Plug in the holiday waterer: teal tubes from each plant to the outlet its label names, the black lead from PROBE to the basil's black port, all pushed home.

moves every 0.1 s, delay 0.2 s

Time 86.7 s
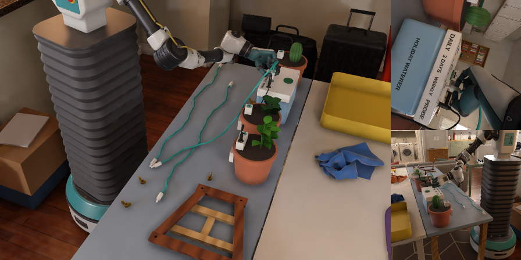C539 R584715602542542420589500546001t518534606i519557608m507545562r490543555l478542551e486682580

R502508500500500498500t502515492i502484489
Rt503518490i503482487
Rt504520488i504479485
Rt504523486i504477482
Rt505525483i506475480
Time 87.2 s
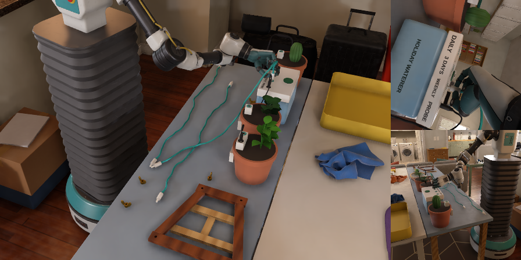C539 R584716602543541420588498547001t517535606i519557608m507545562r490543555l478542551e485683580

Rt506528480i507474477
R502509499502501498500
R501515498504500493500
R501518498504500493500t505527481
R502514499502500496500
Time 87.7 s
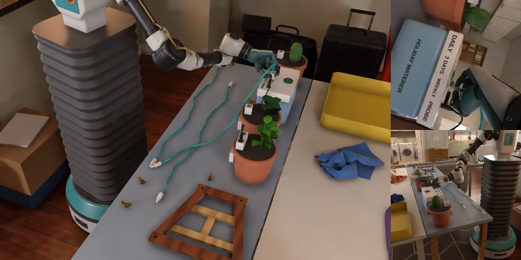C539 R584716601544542420589495546001t517535606i518557608m507545562r490543555l478542551e484683580

hold
hold
hold
R502515497501501498500
R501518495503501496500
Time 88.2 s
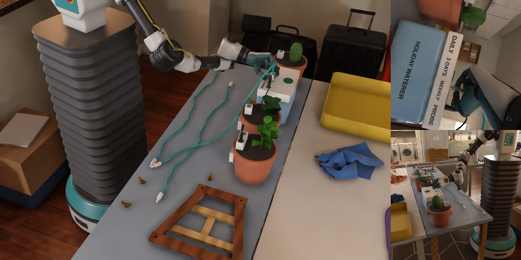C539 R584718602547541422588488547000t515536606i518557608m507545562r490543555l478542551e483684581

R501518496
R501517496
hold
hold
R502519496500501499500
